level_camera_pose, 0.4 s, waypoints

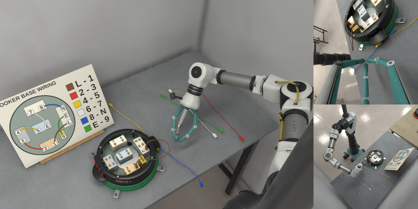R 101 1036 683, -30 78 -55, 36 62 70, 8, tips 0 -10 199, 9 5 200, -9 5 199. Base. Camera 1127, 1 77 64, 100 -1 0
R525759421470578445536562570008t500500500i500500500m500500500 B500500500

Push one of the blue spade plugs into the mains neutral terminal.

R516771415463568437535573559008
